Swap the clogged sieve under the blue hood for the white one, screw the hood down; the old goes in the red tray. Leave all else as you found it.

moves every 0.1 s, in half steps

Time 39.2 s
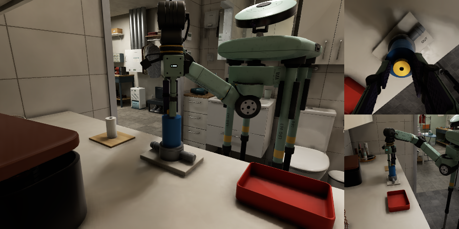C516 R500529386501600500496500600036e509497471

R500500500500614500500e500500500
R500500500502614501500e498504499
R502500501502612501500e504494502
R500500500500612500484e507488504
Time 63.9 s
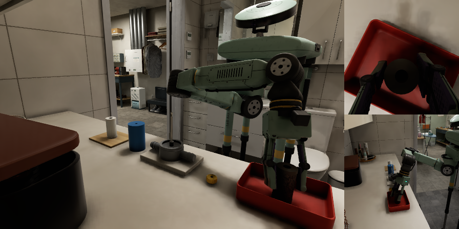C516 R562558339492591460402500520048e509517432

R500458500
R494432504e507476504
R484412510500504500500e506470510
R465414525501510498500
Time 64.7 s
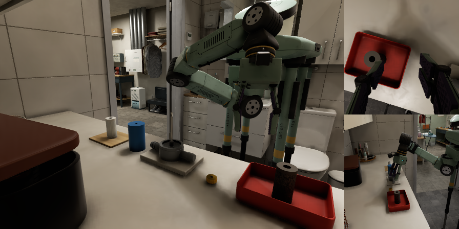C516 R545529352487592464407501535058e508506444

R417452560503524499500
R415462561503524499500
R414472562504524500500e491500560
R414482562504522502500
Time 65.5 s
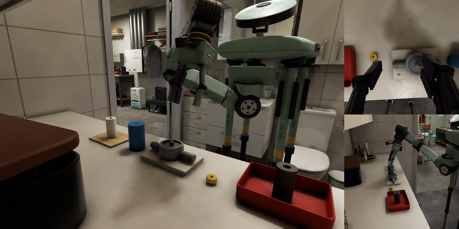C516 R507520379477593472424501565067e505506472

R413500564502522501500e498516555
R409500567502522501500
R411500563501522503500
R411502563501522503500
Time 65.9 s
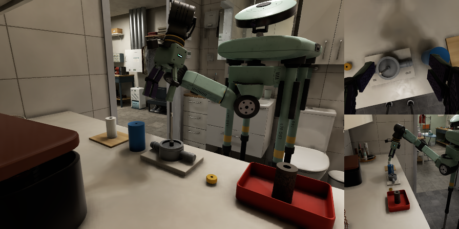C516 R488520393472593477435500576085e505509484

R409502567501524503500
R412506566500524504500
R413512564498522504500
R413520564498522504500e511510546
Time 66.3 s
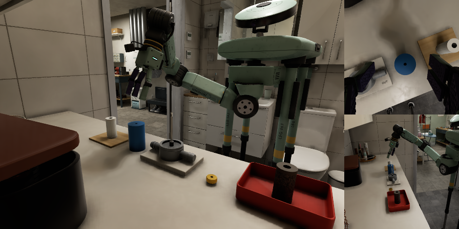C516 R470522407467593481449500586085e506512493

R413526564498524504500e516498544
R415532563498524504500e514504540
R416538561498522504500
R420542559497522505500
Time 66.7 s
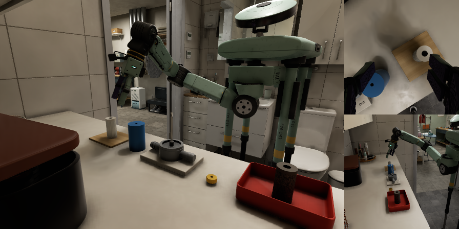C516 R451530421463592486464500593085e509514502

R430540552497520505500
R445532540498516504500
R460524527498510504500
R476514517501506503500
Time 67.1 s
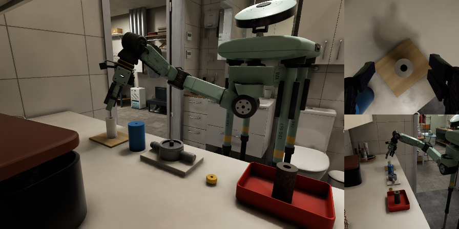C516 R441536429459591488474500596085e509518505

R489504508
hold
hold
R501520498500500500467
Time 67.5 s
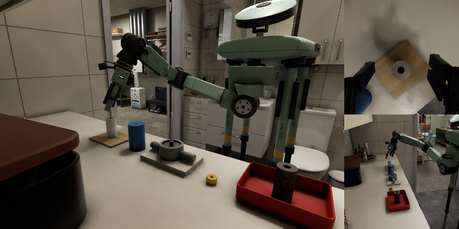C516 R440536429459591489474500597085e509518506

R500542500
R500562500
R498568499
R498560499
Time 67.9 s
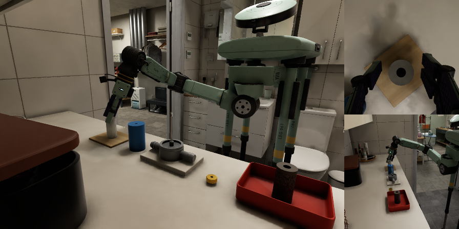C516 R440549429459591489474500597060e508524508

R500550500
R500538500
R500528500
R501516498
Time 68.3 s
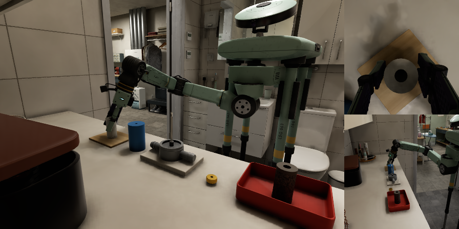C516 R440557429459591489474500597052e508528510

hold
hold
R500500500500500500478
hold
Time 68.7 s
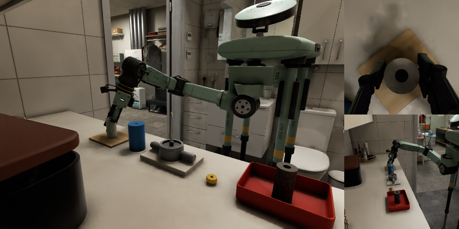C516 R440557429459591489474500597048e508529510

hold
hold
hold
hold
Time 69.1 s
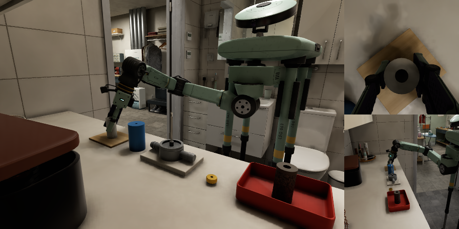C516 R440557429459591489474500597037e508529510

R500500500500500500491
hold
hold
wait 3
R500472500
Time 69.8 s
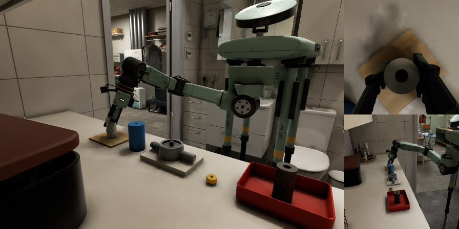C516 R440557429459591489474500597037e508529510

R503444499
R513420491500496500500
R524410483500490500500
R532400476500486500500e501456476
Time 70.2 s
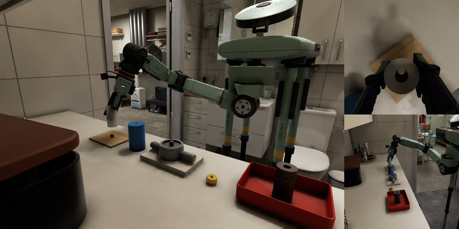C516 R442542427459591488471500596037e509521507

R538402472501484498500
R546410465501482498500
R553418461500482500500
R563434453500482500500
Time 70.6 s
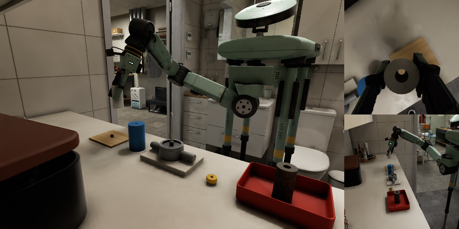C516 R452522420462591483459500591037e509511501

R574450445501482498500
R581472440501482498500
R584488439500482500500
R586496438498482499500
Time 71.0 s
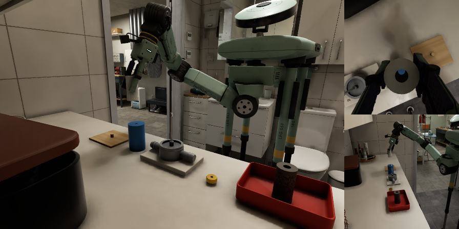C516 R469515408464591479447499585037e510506496

R587500436498484499500
R587500436498484499500e493492463
R586500438500484500500e493494461
R580500441500484500500
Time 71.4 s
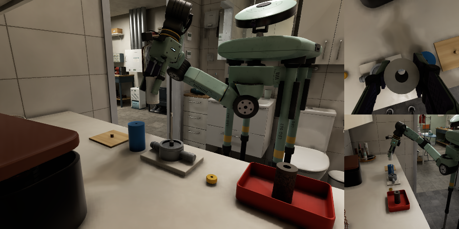C516 R485515396467591474439500579037e509504489

R569500449498486499500
R553500461498488499500
R535500475
R517500488500496500500
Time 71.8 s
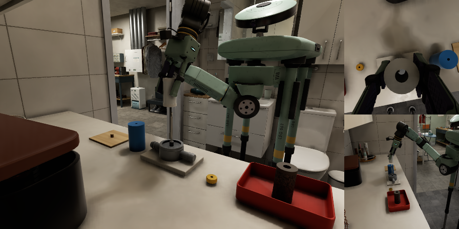C516 R499515385469591471432500573037e508502483

R506500496
hold
hold
R500524500
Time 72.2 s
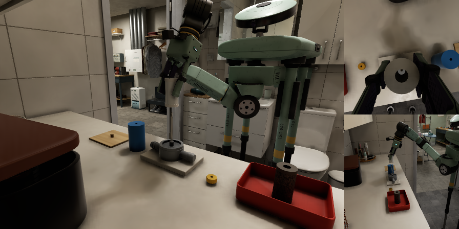C516 R500515385469590471431500572037e508502482

R500550500
R498574499
R499588502
R500584500
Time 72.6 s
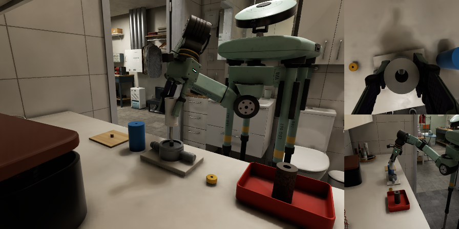C516 R500532385469590471431500572037e506508486

R500572500
R500552500
R502538501
R502528501
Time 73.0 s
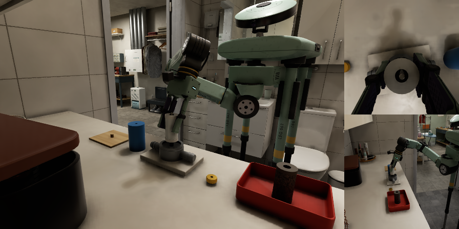C516 R500542385469590471431500572037e504514488

R500522500e495516502
R500520500e495516502
R500518500
R500510500
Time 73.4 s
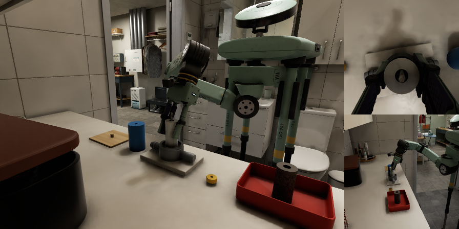C516 R500546385469590471431500572037e503516488

hold
R500500500
hold
R500500500500500500511
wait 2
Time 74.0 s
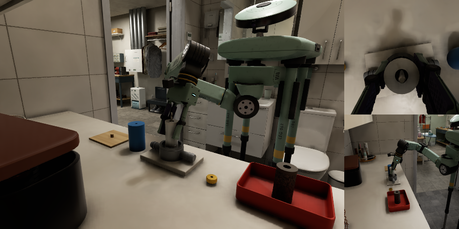C516 R500547385469591471431500572041e503517488

hold
R500496500500500500510
R500474500
R500446500
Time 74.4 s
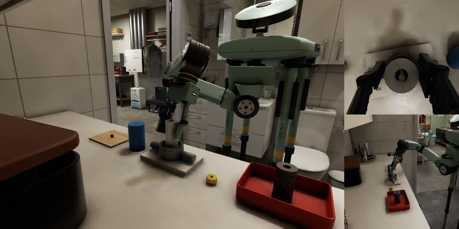C516 R500545385469591471431500572058e503515488

R500418500
R496402503
R480410514500506500500
R459426529501510498527
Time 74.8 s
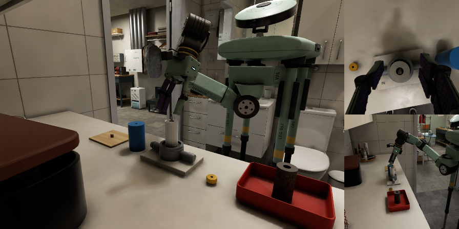C516 R498526386469590471432500573058e506507486

R436464544501514498500
R418496558501518498500
R413522560500522500500e499526542
R418536558500522500500e498530539
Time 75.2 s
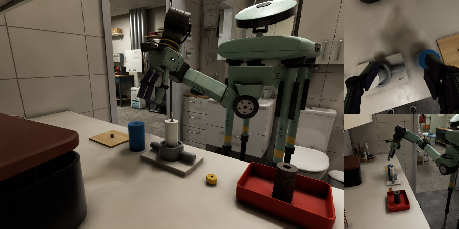C516 R485522396467591475440501580074e508508493

R430550548502520501500e498532535
R446556538502516501500
R463550526502512501500
R475534519500510500500
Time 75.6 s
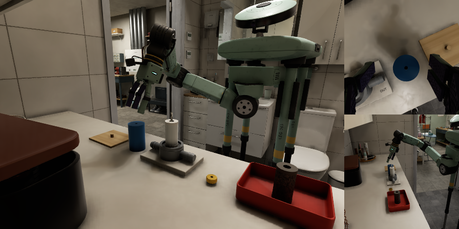C516 R470534406464591480452500588085e507514499

R489516508
hold
hold
hold
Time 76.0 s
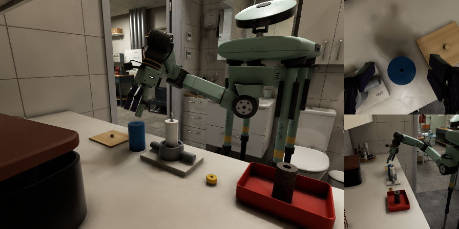C516 R469536407464591481454500589085e507515500

R500520500500500500486
R500542500
R500560500
R500564500
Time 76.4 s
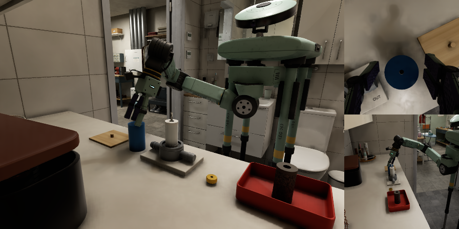C516 R469545407464591481454500589071e507519502

R500560500
R500550500
R500536500
R500526500
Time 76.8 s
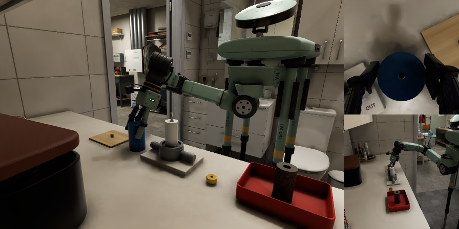C516 R469555407464591481454500589071e506524504

R502514501
hold
hold
R500500500500500500480
hold
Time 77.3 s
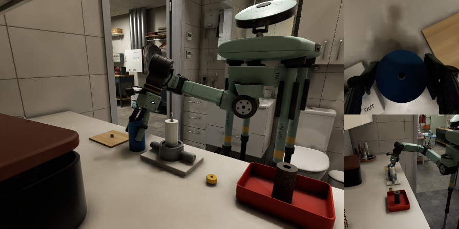C516 R469556407464591481454500589071e506525504

hold
hold
hold
hold
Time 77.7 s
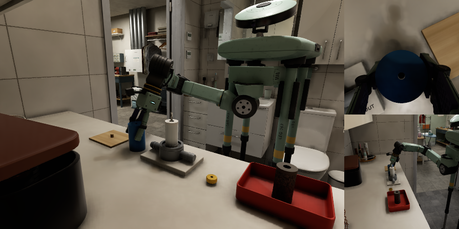C516 R469556407464591481454500589056e506525504

hold
R498500499500500500494
hold
R500500500
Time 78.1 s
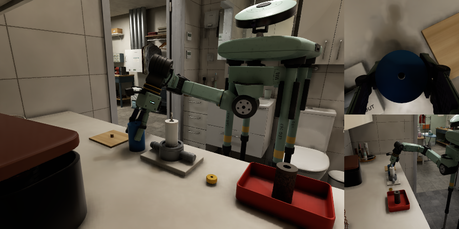C516 R469556407464591481454500589056e506525504

hold
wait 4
R500472500
R501440498
R509412495500496500500
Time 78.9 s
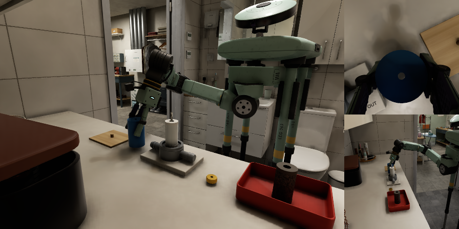C516 R469550407464591481454500589056e506522503

R516400490500490500500
R520394486500488500500
R525392481500486500500e504450464
R536398473502484501500e504452460
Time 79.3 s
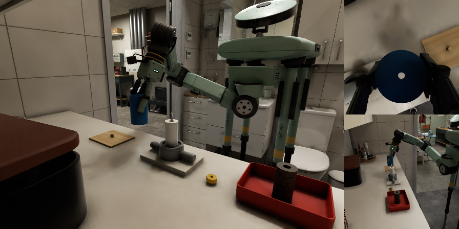C516 R473528404466591478447501585056e508512498

R549408464500484500500
R566434452500484500500
R579458443500484500500
R582480442500484500500
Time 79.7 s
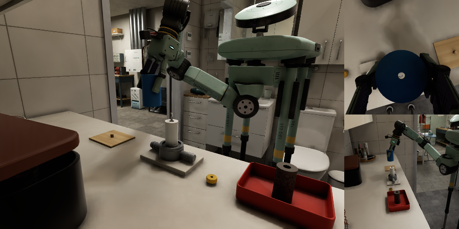C516 R486513394469591474437500578056e509502488

R574494449500486500500
R557500461498490499500
R538500472498494499500
R518500486
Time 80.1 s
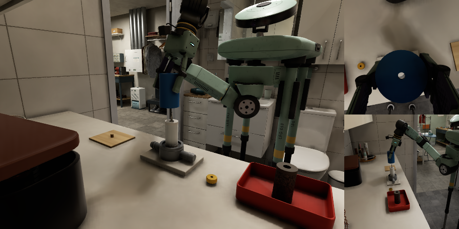C516 R499512386470591472431500573056e509500482

R506500496
R500500500
hold
R500504500
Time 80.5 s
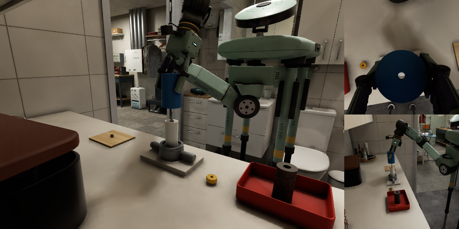C516 R500512385471591472431501573056e509499481

R500524500
R499550502
R499576502e483540516
R500588500e480548517
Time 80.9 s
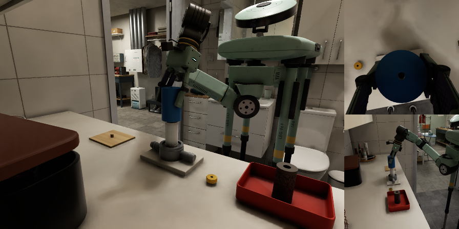C516 R500525385470591472431500573056e507504484

R500580500
R500566500
R502544501
R502528501
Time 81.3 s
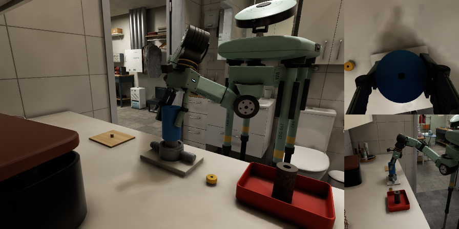C516 R500537385471591472431500573056e505511486

R500518500
R500516500
R500516500
R500516500
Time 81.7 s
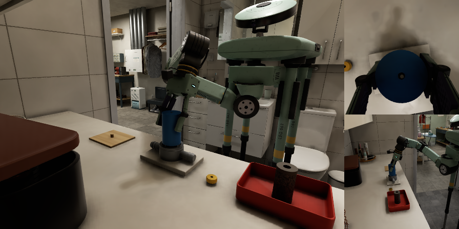C516 R500541385471591472431500573056e504513487

R499516502
R499516502
R500510500
hold
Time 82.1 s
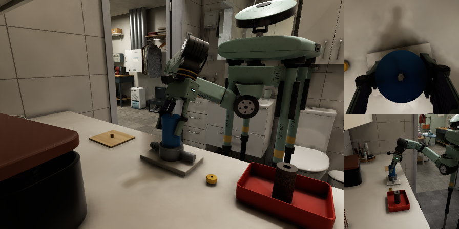C516 R500543385471591472431500573056e504514488

hold
R500500500500500500512
hold
hold
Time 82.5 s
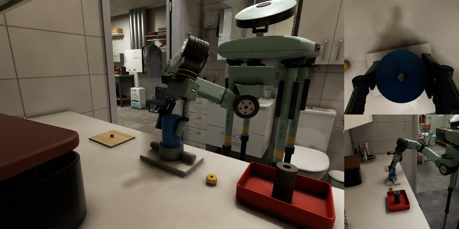C516 R500543385471591472431500573066e504514488

hold
hold
hold
R500488500500500500508
R500464500
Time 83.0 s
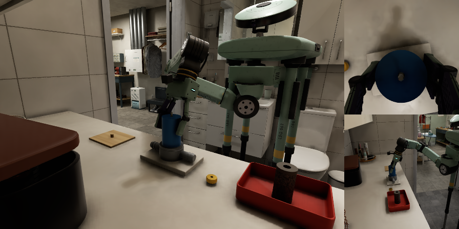C516 R500543385471591472431500573069e504514488

R500436500
R500412500
R511412487506488501500
R528434469516468503500
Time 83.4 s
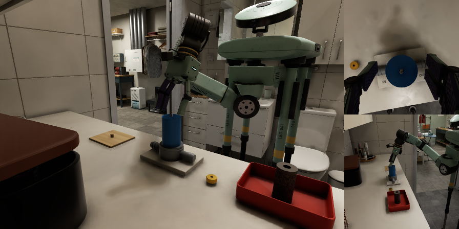C516 R500526384471592472429499570076e506506484

R544462450522450504500
R553486441526438506500
R553504441526436506500e499496411
R552514443525434503500
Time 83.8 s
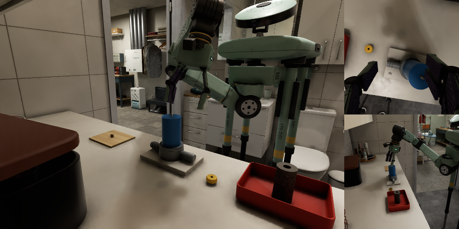C516 R511522373478595479407486534076e507501466

R549524446524432501500
R543536454524430501500
R534548463521432499500
R527560473520432496500
